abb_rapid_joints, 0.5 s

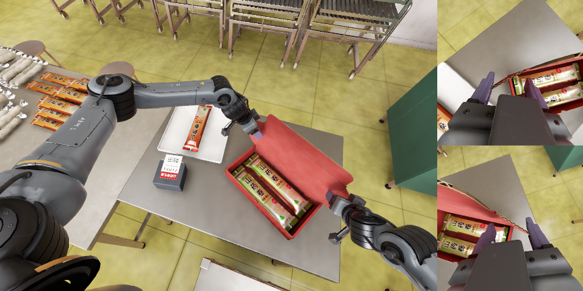R joints 79 37 -103 94 -36 -33 117, 620 -135 1006, 60 17 -78, 27 -96 0, 67. L joints 72 46 -87 79 -44 -11 88, 658 255 1005, 47 -24 -85, -47 -88 -1, 66. Torso joints 551. Base. Head 43 60. Camera 209 46 1668, 37 35 -86, 68 -73 0
T_ROB_R: MoveAbsJ [78.9,37.3,-103.5,94.4,-36.0,-32.8,117.2], vmax, fine, tool0;
T_ROB_R: g_MoveTo 66.5;
T_ROB_L: MoveAbsJ [71.7,45.8,-87.3,79.2,-44.5,-11.3,87.6], vmax, fine, tool0;
T_ROB_L: g_MoveTo 66.3;
Set_torso [551.4];
Set_base [0.0,0.0,0.0];
Set_head [43.0,59.5];

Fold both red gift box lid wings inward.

T_ROB_R: MoveAbsJ [76.6,26.4,-95.8,89.1,-60.2,-40.9,147.3], vmax, fine, tool0;
T_ROB_R: g_MoveTo 19.3;
T_ROB_L: MoveAbsJ [70.5,41.5,-84.0,83.5,-54.2,-26.9,112.3], vmax, fine, tool0;
T_ROB_L: g_MoveTo 24.5;
Set_torso [550.0];
Set_base [0.0,0.2,0.0];
